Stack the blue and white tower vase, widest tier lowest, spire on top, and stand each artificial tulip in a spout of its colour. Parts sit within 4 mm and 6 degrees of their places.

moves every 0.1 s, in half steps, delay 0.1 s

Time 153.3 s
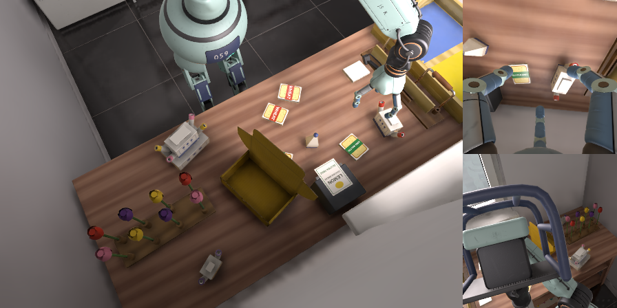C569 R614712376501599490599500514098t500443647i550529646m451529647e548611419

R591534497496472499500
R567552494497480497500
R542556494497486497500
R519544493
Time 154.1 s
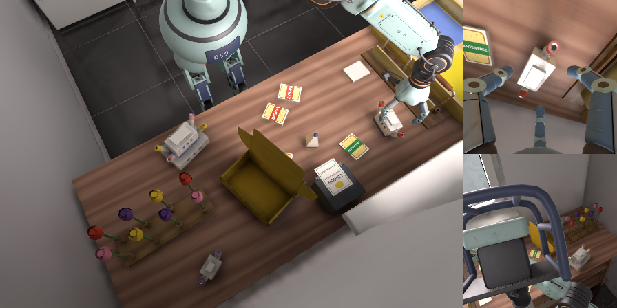C569 R634726375504599488594500534098t500443647i550529646m451529647e558634419

hold
R500508500t500504500i496498500m504497500
R501518498
R503530497
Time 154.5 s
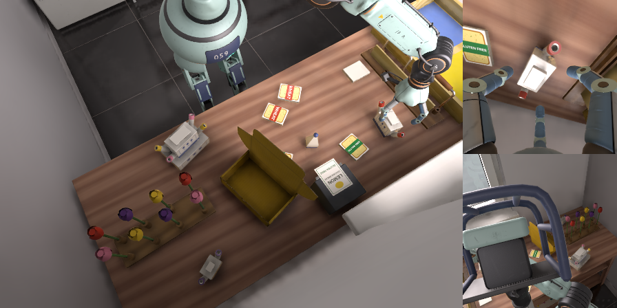C569 R634727375504599488594500534095t500445647i548528646m452528646e558634419

R503538497t500499500i497498500m503498500
R502542494t500508500i488493499m512493499
R502540494t500501500i495497500m505497500
R501532496i502501500m498501500
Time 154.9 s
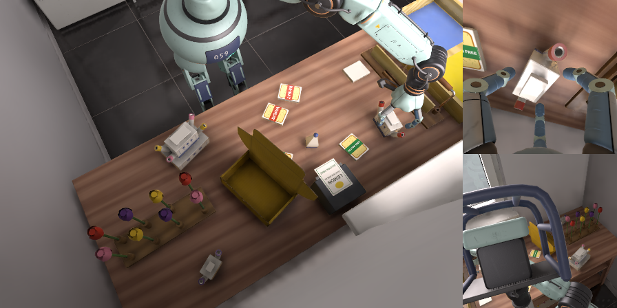C569 R634735374504599488594500534080t500449647i541524646m460523646e559641418

R501522496
R501510498
hold
hold
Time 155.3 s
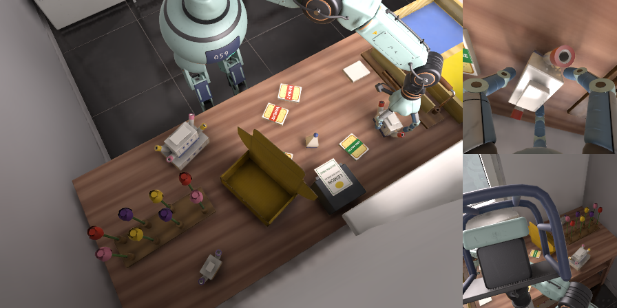C569 R634739373504599488594500534087t500448647i545526646m456526646e559646418

hold
Rt500512500i489494500m511494500
hold
Rt500512500i490494500m510494500
Rt500504500i497498500m502499500
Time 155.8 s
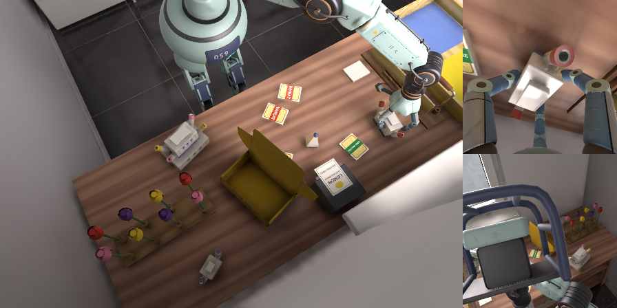C569 R634739373504599488594500534068t500458647i536521647m464521647e559646418

Rt500505499i495497499m506496499
Rt500512497i485491496m516490496
Rt500520494i476486491m524485491
Ri478486492
R500500500t500524493i479486492m523484491
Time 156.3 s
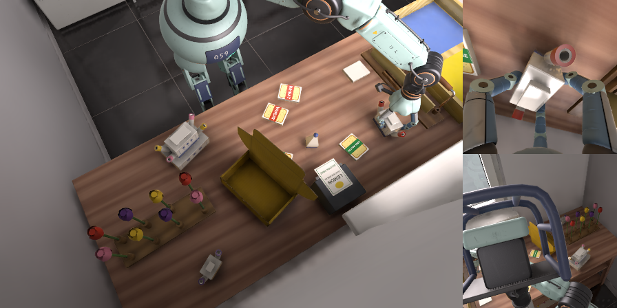C569 R634739373504599488594500534059t500460646i530519645m469520646e559646418

Ri481486493
R500494500m521483491
R500484500t500523494i482485493
R500466500
R500446500m520482491
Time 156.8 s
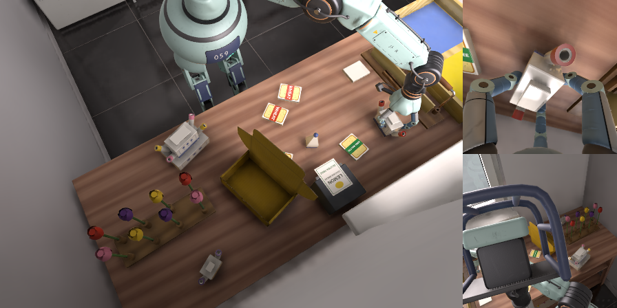C569 R634737373504599488594500534058t500460646i530519645m470520646e559643418

R500444500
R500456500t500523493i482485492m519481491
R499478502
R500490500
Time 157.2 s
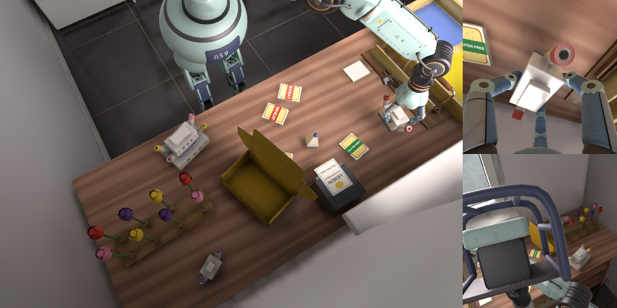C569 R634727373504599488594500534058t500460647i529519645m469519646e558637418

hold
R500498500i483484492m519480491
hold
R500492500
R500480500
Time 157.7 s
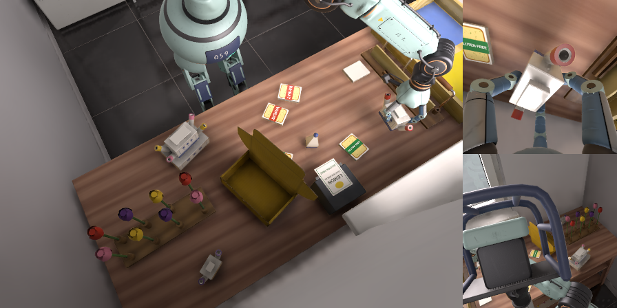C569 R634726373504599488594500534058t500459647i529518645m469519646e558636418

R500460500i484484493m519481491
R500438500
R500436500
R500452500
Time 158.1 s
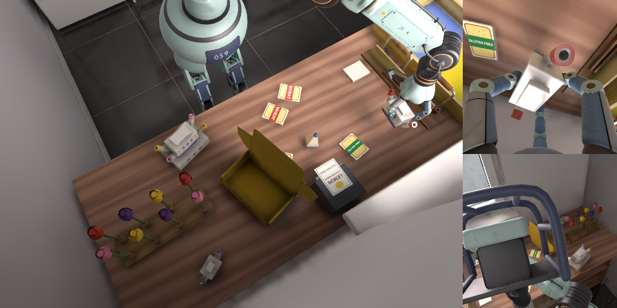C569 R635716373505599487594500534058t500459647i529518645m469519646e557630419

R500472500i485484494m518480492
hold
hold
hold
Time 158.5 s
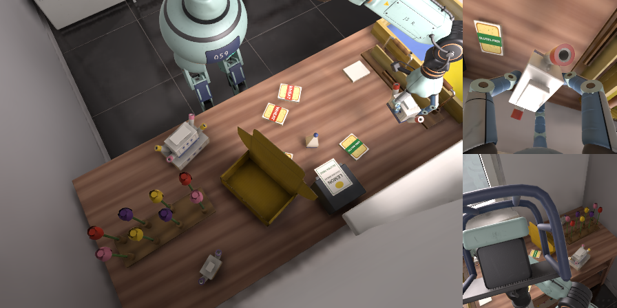C569 R635711373504599488594500534058t500459647i529518646m469518646e556629419

Ri486483493m518480491
hold
B500498500
B500494500
B500490500
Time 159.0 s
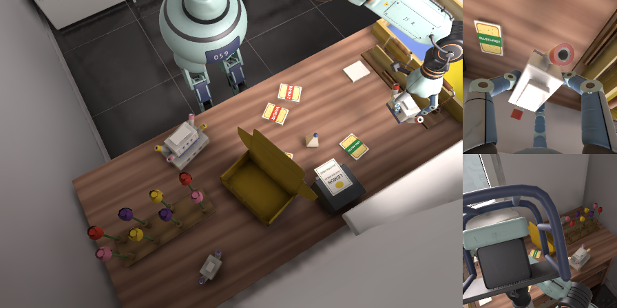C569 R634712373504599488594500534059t500458647i530517646m469518646e556629419

Ri487484494m517480492 B499486500
B499483500
B500480501
B500477501
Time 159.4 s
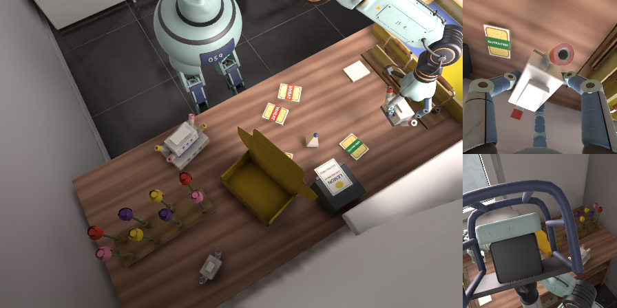C569 R627712369504599488594500534059t500458647i530517646m469518646e549629415

B499473500
Ri488484494m516480492 B499470500
B499467501
B500466501
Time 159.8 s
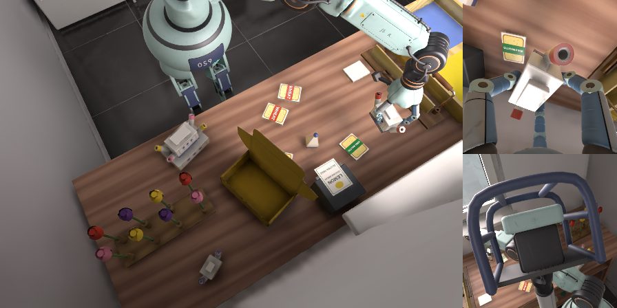C569 R616712363504599488594500534059t500458647i530517646m469518646e538629409

B500465500
B499463500
Ri489483494 B499462501
B499462501
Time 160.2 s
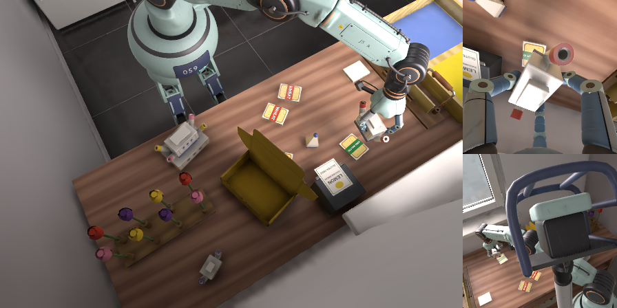C569 R602712356504599488594500534059t500458647i530517646m469518646e524629402

B499462500
B499462500
B499463501
B500464501
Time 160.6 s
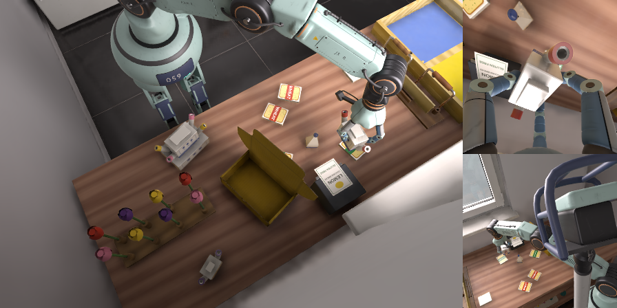C569 R588712348504599488594500535059t500458647i530516646m469518646e510629394

B500466500
B499468500
B499470501
B499473501
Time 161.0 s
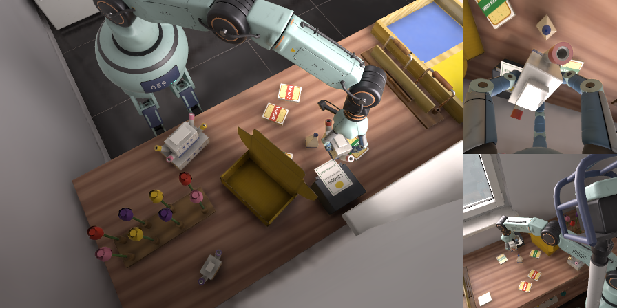C569 R577712342504599488594500535059t500458647i530516646m469518646e500629388

Ri490483494m515480492 B500476500
B500479500
B500482500
R499498502 B499486500
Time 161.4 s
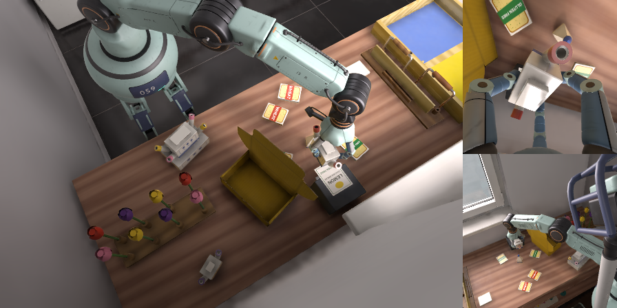C569 R568712337504599488594500535059t500457647i531516646m469517646e490629383

B499490500
B500494500
hold
hold
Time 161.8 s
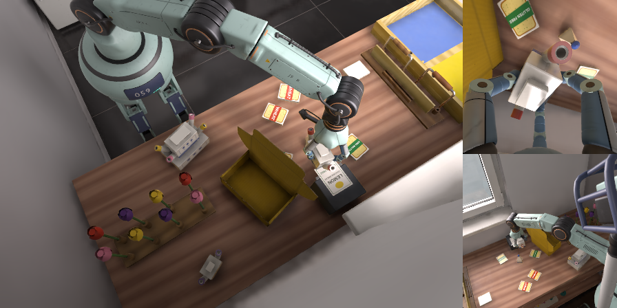C569 R565711336505599488594500535059t500457647i531516646m469517646e486629381

hold
hold
hold
hold
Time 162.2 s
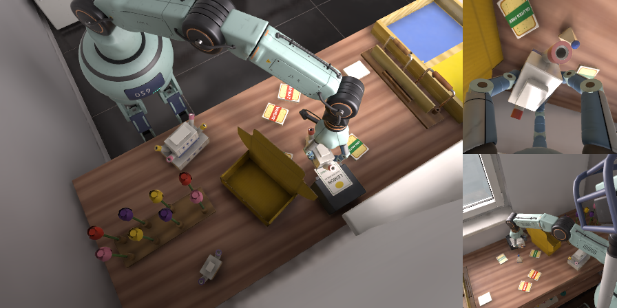C569 R565711336504599488594500535059t500457647i531516646m469517646e486629381

R491492508500504500500
R480482517500510500500
R464464528500518500500
R449450540500524500500
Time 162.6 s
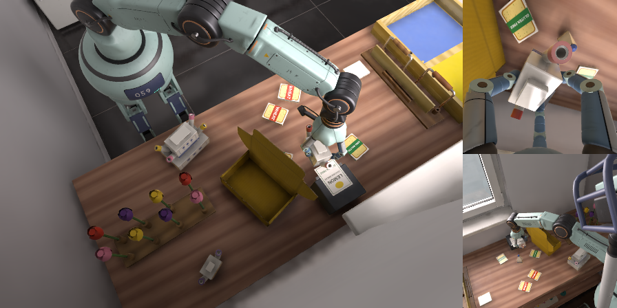C569 R562709338504599487595500530059t500457647i531516646m469517646e485624382

R436440549499530502500
R428438555501534503500
R427438556501534503500
R428438555501534503500
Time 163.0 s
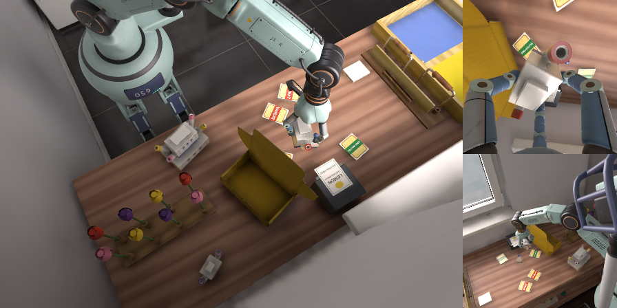C569 R546695350500599486600500504059t500457647i531515646m470517646e472596389

R427440552501534503500
R422442553501536503500
R418450552501536503500
R411458547501534503500
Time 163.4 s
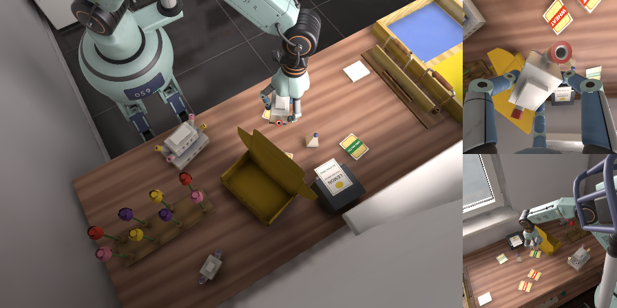C569 R531684360497599487598501481059t500457647i531515646m470517646e462584395

R402472536501536503500
R397486521501536503500
R396500502501534503500
R394512489501534503500
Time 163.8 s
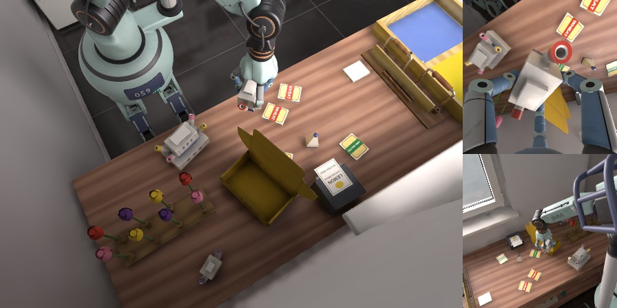C569 R506680367493599488588501453059t500457647i531515646m470517646e443570401

R397522480501530503500
R399528474501524503500
R402534473501518503500
R400538472501514503500
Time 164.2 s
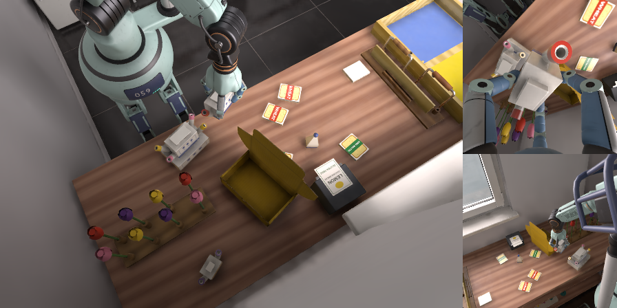C569 R484686362490599491578502437059t500457647i531515646m470517646e434567401

R402538473499510502500
R404538471500510500500
R414538474500508500500
R423538477499506502500
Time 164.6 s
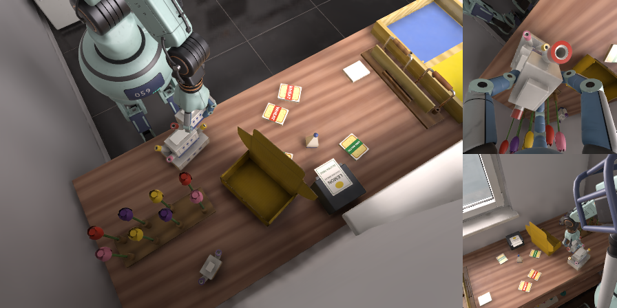C569 R466694356490599492573502432059t500457647i531515646m470517646e429566400

R444548484
R463558490
R483550495
R497534497
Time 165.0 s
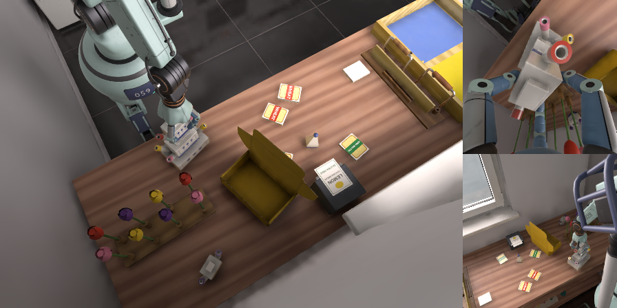C569 R455705353489599492572503431059t500457647i531515646m470517646e430568394

R500516500
hold
hold
R502506501502502501500
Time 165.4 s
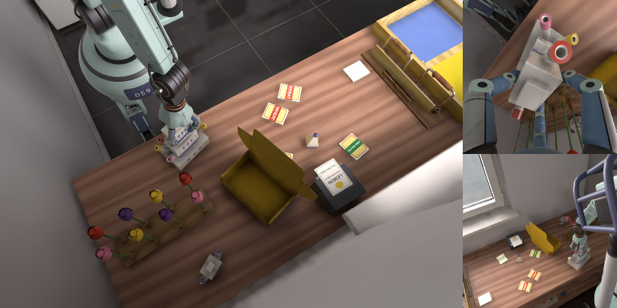C569 R454708353489599492572503431059t500457647i531515646m470517646e433570390

R503516499502504501500
R503520497
R503518499500502500500
R500514500
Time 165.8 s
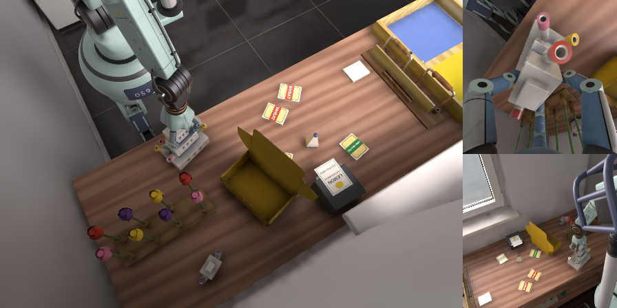C569 R455712353488599493571503429059t500457647i531515646m470517646e435572388

R499510502
R499506502
R500502500
hold
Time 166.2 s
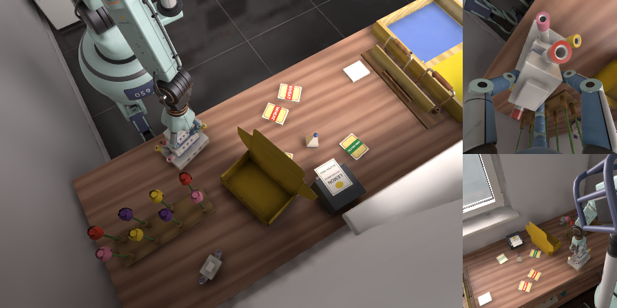C569 R455714353488599493570503429059t500457647i531515646m470517646e436573386

hold
Rt500514497i494493498m508492497
Rt500501500i499500500m501500500
Rt500498500i502501500m498501500
Rt500496500i504502500m496501500
Rt500491500i512507500m487506500
Rt500489499i514509500m484508500
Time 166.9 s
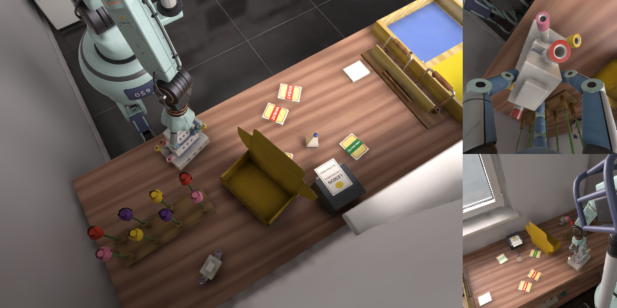C569 R455714353488599493571503429069t500452647i535518646m466520646e436573386

Rt500493499i510507500m489506500
Rt500500499
R502494501t500504500m500501500
R502482501
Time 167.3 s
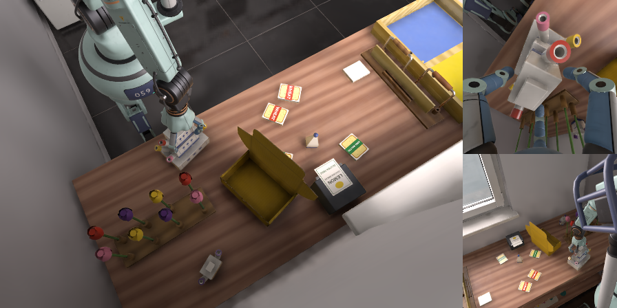C569 R455714353488599493571503429089t500446646i545525646m455526646e436573386

R503460503
R506434506
R512420502500498500500
R514422488500494500500
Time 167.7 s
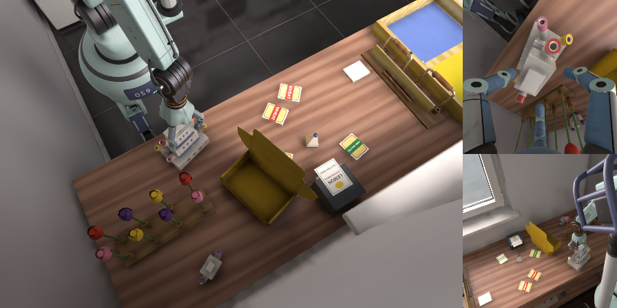C569 R457700353489599493571503430087t500449646i545525646m455526646e429567395

R520430464500488500500
R528438440499480497500
R532444420497476497500
R529450409497476497500
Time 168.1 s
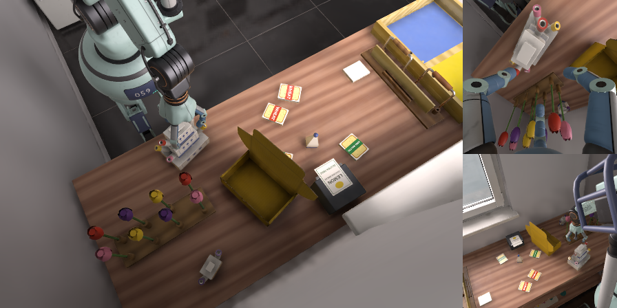C569 R461688344491599491578501438087t500449646i545525646m455526646e426566399

R527458404496478499500
R524466400496484499500
R520476397498488499500
R517486394498492499500
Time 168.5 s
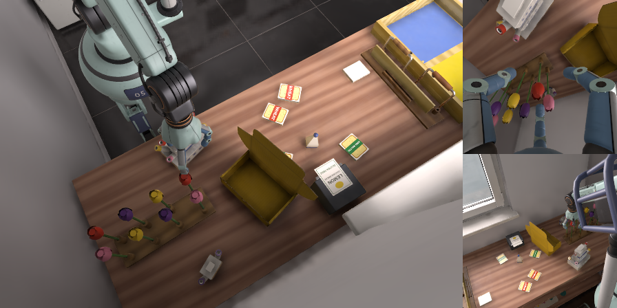C569 R468678319494599488587499451087t500449646i545525646m455526646e430570388

R518498392498494499500
R518506390
R523514396498498499500
R529520396
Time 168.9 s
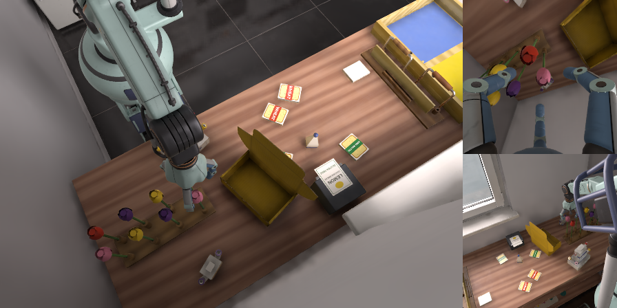C569 R472679296495599488589499454087t500449646i545525646m455526646e436581373

R536526402496496499500
R541534404
R545544412498496499500
R545556418499494497500
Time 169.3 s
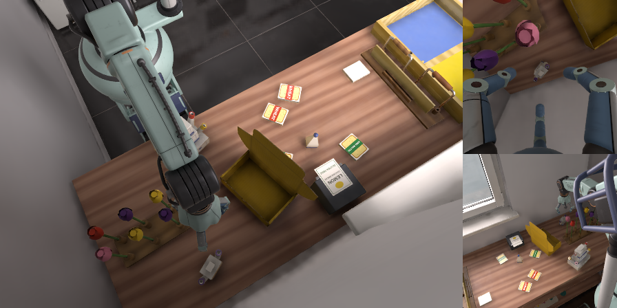C569 R480685277495599488590499456087t500449646i545525646m455526646e442595360

R536570426497492497500
R520586437496490499500
R503598451496490499500
R489602463497490497500
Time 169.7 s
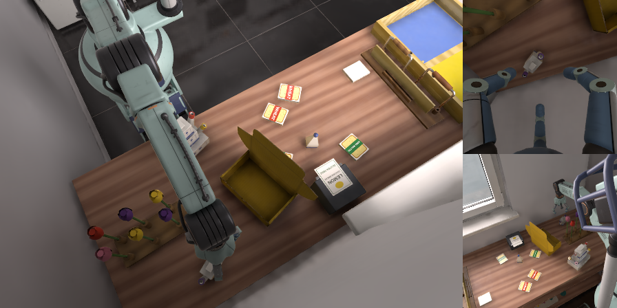C569 R485704261497599487593498463087t500449646i545525646m455526646e448625345

R479600474497490497500
R474596483496490499500
R480574491498492499500
R487552494
